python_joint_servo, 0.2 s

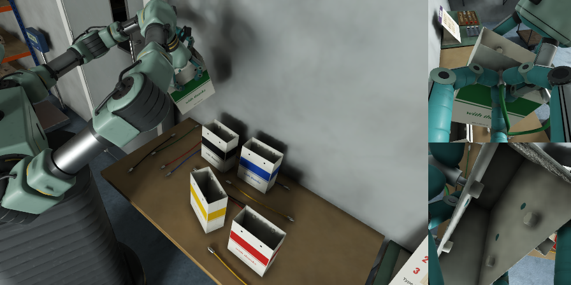R joints 127 15 -96 80 -101 94 -55, 567 1 1342, 41 20 -89, 9 -98 -17, 64, tips 0 -50 147, 27 22 145, -30 21 145. L joints 98 34 -68 69 -58 80 -129, 584 53 1394, 1 -97 -26, -82 -16 55, 6, tips 0 13 132, 8 -5 133, -8 -7 133. Torso joints 450. Base. Camera 227 -730 1801, 40 62 -68, 87 -49 6
right.servo_j([2.223, 0.265, -1.683, 1.399, -1.767, 1.643, -0.965])
right.gripper.move(0.064)
right.move_thumb(0.000, -0.050, 0.147)
right.move_index(0.027, 0.022, 0.145)
right.move_middle(-0.030, 0.021, 0.145)
left.servo_j([1.715, 0.593, -1.182, 1.198, -1.019, 1.391, -2.259])
left.gripper.move(0.006)
left.move_thumb(0.000, 0.013, 0.132)
left.move_index(0.008, -0.005, 0.133)
left.move_middle(-0.008, -0.007, 0.133)
torso.move(0.450)
base.move(0.000, 0.000, 0.000)

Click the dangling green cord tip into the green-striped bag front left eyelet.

right.servo_j([2.222, 0.269, -1.682, 1.401, -1.767, 1.642, -0.963])
right.gripper.move(0.049)
right.move_thumb(0.000, -0.037, 0.145)
right.move_index(0.024, 0.018, 0.144)
right.move_middle(-0.028, 0.014, 0.144)
left.servo_j([1.716, 0.595, -1.183, 1.195, -1.019, 1.394, -2.262])
left.gripper.move(0.007)
left.move_thumb(0.000, -0.003, 0.120)
left.move_index(-0.012, 0.007, 0.113)
left.move_middle(0.013, 0.007, 0.111)
